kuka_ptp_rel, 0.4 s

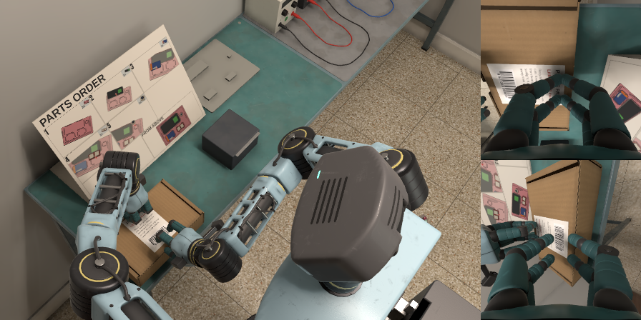R joints 48 16 -96 111 2 -96 -83, 409 12 96, 71 -2 -70, -70 2 -71, 19, tips 18 -18 131, 19 18 131, -19 18 131, -19 -18 131. L joints 82 3 -111 56 96 -68 -127, 532 12 80, 0 0 -100, 100 -1 0, 0, tips 19 6 130, 19 -4 130, -19 -5 130, -19 5 130. Torso joints 772. Base. Camera 43 306 1247, 28 -43 -86, -77 -64 6

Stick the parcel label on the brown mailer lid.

R: PTP_REL {A1 -1.69, A2 -0.42, A3 -3.16, A4 1.14, A5 -4.15, A6 -1.92, A7 2.41}
R: GRIP(9.2)
R: SET_thumb({thumb_x 0.0, thumb_y 5.9, thumb_z 0.0})
R: SET_index({index_x 0.0, index_y -4.5, index_z -0.1})
R: SET_middle({middle_x 0.0, middle_y -4.1, middle_z -0.3})
R: SET_ring({ring_x 0.0, ring_y 5.7, ring_z 0.8})
L: PTP_REL {A1 0.04, A2 0.05, A3 -0.01, A4 0.15, A5 -0.02, A6 0.01, A7 0.09}
L: GRIP(0.1)
L: SET_thumb({thumb_x 0.0, thumb_y 1.5, thumb_z 1.0})
L: SET_index({index_x 0.0, index_y -2.6, index_z 1.1})
L: SET_middle({middle_x 0.0, middle_y -2.0, middle_z 0.8})
L: SET_ring({ring_x 0.0, ring_y 1.8, ring_z 1.2})
